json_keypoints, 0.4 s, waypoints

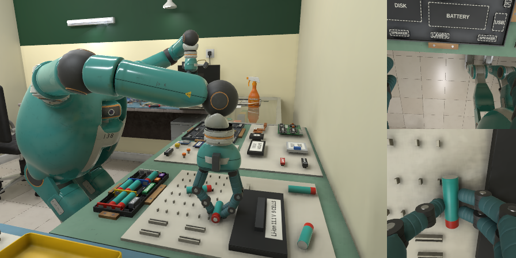R 644 -396 25, -1 -1 -100, 100 7 -1, 13, tips 0 -16 145, 12 15 146, -12 14 147. L 367 313 203, 0 0 -100, 0 -100 0, 126, tips 0 75 145, 12 -74 147, -12 -74 147. Base. Camera 750 -912 327, -28 93 -24, 96 29 -2
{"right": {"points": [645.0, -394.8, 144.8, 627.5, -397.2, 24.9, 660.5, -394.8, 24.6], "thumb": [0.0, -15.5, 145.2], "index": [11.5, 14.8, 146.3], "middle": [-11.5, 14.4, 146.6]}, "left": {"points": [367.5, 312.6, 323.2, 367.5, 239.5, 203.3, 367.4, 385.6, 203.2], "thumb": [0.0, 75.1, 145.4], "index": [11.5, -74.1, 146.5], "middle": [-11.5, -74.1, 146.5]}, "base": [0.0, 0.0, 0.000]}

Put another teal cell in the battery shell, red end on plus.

{"right": {"points": [645.0, -394.9, 163.4, 634.0, -396.8, 43.5, 654.0, -395.4, 43.3], "thumb": [0.0, -2.6, 139.7], "index": [11.5, 6.0, 142.5], "middle": [-11.5, 4.4, 142.4]}, "left": {"points": [367.4, 312.6, 323.3, 367.5, 239.5, 203.3, 367.3, 385.6, 203.3]}}
